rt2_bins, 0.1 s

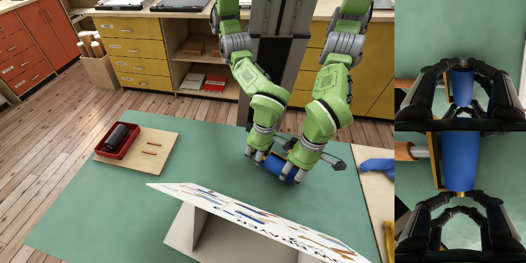R 454 -46 29, -6 3 -100, 88 -47 -7, 13, tips 19 -15 146, 18 14 146, -18 5 143, -18 -4 143. L 511 65 34, 0 0 -100, 84 -54 0, 13, tips 19 21 146, 18 -8 146, -18 -38 146, -18 35 146. Base. Camera 884 -123 603, -65 -20 -73, -21 97 -8

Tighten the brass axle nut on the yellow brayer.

0 128 128 128 129 128 128 254 128 128 128 128 128 129 128 128 129 128 128 129 128 128 128 128 128 128 254 128 128 128 128 128 128 128 128 128 128 128 128 128 128 128
